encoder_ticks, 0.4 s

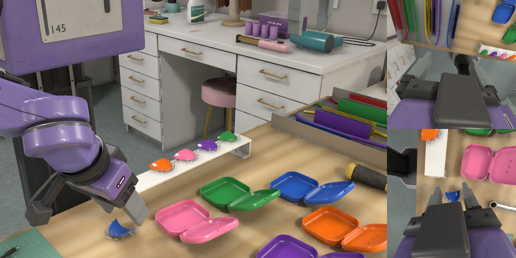R joints 94 50 67 94 -38 -69 -58, 501 -162 38, -13 48 -87, 96 27 0, 51. L joints 152 53 33 101 -27 -101 60, 485 332 255, 0 0 -100, 0 -100 0, 94. Torso joints 696. Camera 976 -450 429, -67 61 -42, 68 74 0
3118,2622,2808,3112,1612,1258,1391,51,3780,2654,2422,3200,1735,901,2727,94,696

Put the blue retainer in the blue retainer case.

3094,2610,2801,3095,1603,1279,1364,51,3781,2655,2422,3201,1735,901,2727,94,696
